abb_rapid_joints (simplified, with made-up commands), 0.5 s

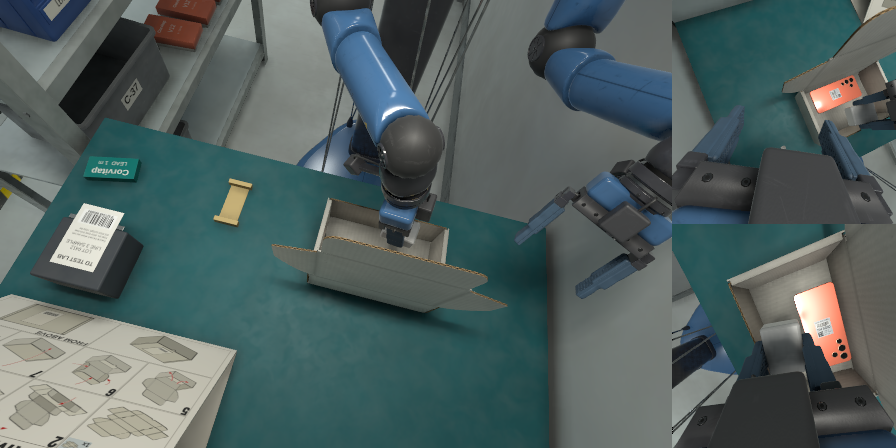R joints -27 19 85 10 -96 -51, 503 47 126, 3 22 -98, 98 -18 -1, 43. L joints 14 10 115 25 -99 -37, 554 241 253, 48 -31 -82, -54 -84 0, 94. Torso joints 774. Base. Camera 765 -68 687, -39 0 -92, -22 97 10
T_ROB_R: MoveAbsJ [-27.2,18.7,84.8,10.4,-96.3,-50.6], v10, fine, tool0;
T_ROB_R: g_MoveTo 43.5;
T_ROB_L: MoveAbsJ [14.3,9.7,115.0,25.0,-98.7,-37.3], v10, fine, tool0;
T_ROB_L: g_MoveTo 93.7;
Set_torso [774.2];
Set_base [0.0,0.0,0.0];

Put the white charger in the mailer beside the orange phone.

T_ROB_R: MoveAbsJ [-30.7,23.1,66.8,10.0,-83.4,-57.6], v150, fine, tool0;
T_ROB_R: g_MoveTo 38.6;
T_ROB_L: MoveAbsJ [14.3,9.6,115.0,25.0,-98.7,-37.3], v10, fine, tool0;
